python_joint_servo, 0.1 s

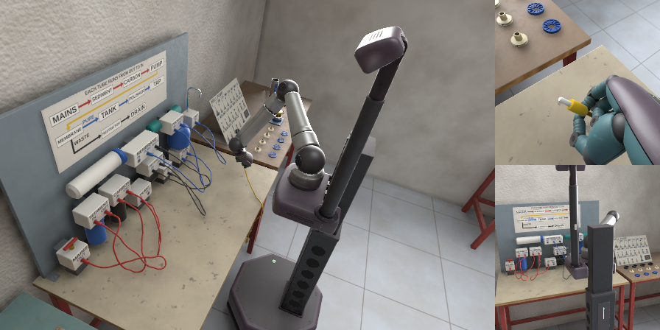R joints 53 67 36 107 81 -64 29, 424 -279 83, 44 -27 -86, -81 -54 -24, 0, tips 17 44 105, 19 51 107, 7 45 63, -10 43 56, -22 42 51. Torso joints 779. Base. Camera 44 1063 1161, 19 -76 -62, -93 -35 14
arm.servo_j([0.929, 1.175, 0.633, 1.866, 1.409, -1.108, 0.510])
arm.gripper.move(0.000)
arm.move_thumb(0.017, 0.044, 0.105)
arm.move_index(0.019, 0.051, 0.107)
arm.move_middle(0.007, 0.045, 0.063)
arm.move_ring(-0.010, 0.043, 0.056)
arm.move_little(-0.022, 0.042, 0.051)
torso.move(0.779)
base.move(0.000, 0.000, 0.000)

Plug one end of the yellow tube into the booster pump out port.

arm.servo_j([0.960, 1.045, 0.710, 1.959, 1.429, -1.077, 0.525])
arm.move_thumb(0.024, 0.071, 0.078)
arm.move_index(0.027, 0.022, 0.078)
arm.move_little(-0.022, 0.042, 0.050)
